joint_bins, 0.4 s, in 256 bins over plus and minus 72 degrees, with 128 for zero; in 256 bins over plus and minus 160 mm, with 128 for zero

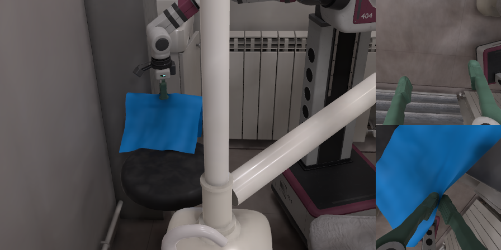R joints -60 76 42 -50 57 9, -53 -673 691, -12 1 -99, -99 10 12, 1. L joints 31 66 74 62 -112 -7, 411 569 824, 0 0 -100, 0 -100 0, 100. Torso joints 594. Camera 1366 -892 1446, -83 18 -52, 23 97 -4

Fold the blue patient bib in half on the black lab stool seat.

134 125 128 127 125 121 1 128 128 128 128 128 128 255 128
